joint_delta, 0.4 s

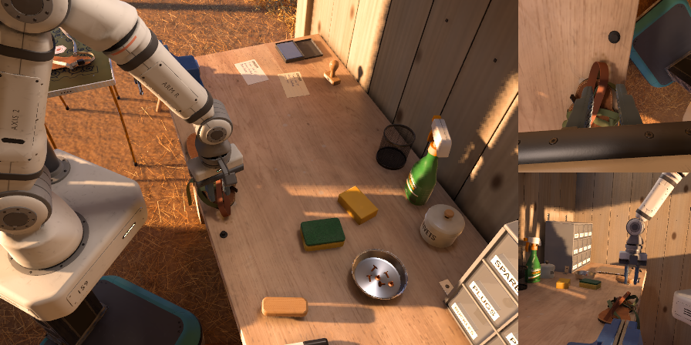R joints -46 18 132 1 30 80, 323 270 971, -1 0 -100, -57 -82 0, 28. Torso joints 559. Camera 668 -233 1748, -28 59 -76, 90 44 0

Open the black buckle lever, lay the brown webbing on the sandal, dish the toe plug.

R584539518494445326500
